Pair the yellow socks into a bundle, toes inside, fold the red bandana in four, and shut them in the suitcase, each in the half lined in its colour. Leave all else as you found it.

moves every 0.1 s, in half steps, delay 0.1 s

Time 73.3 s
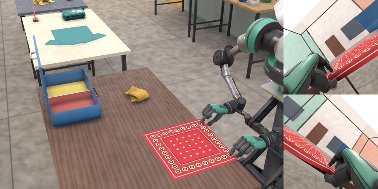C530 R573741590430566473439425476012t515526624i516563626m506544575r490540567l478539560e613696688 L595740529429565473561576523012t515473624i515437625m506457574r490460566l479461560e708702498

R498494499501500498500t500505500i500495500 L497494500501500498500t499496500i500505500
R500494500501500496500t499504500i500495500 L500494500502500494500t500496500i501505500
R500494500502500494500t500505500i501495500 L500494500502500494500t500496500i501505500
R500494500504500493500t500505500i501494500 L500492500502500494500t500496500i500505500
R500494500504500493500t500505500i501494500 L499494502504500493500t500496500i500505500
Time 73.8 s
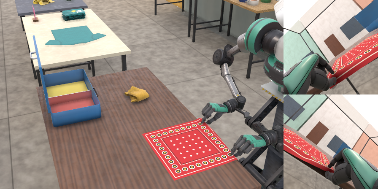C530 R573739590432568474437427475001t515534624i516555626m506544575r490540567l478539560e612695689 L594739529431568473563574524002t515467624i516444626m506457574r490460566l479461560e708702497

R500494500504500493500t500505500i501494499 L500494500504500493500t500496500i501505500
R501494498504500493500t500505500i501494498 L499494502504500493500t500495500i501505499
R500492497501500493500t500506500 L499492502501500493500t500495500i501505498
R498492496502500494500t500507500 L496492502502500494500t500495500
R497492497502500494500i500499500 L496490502502500494500t500493499
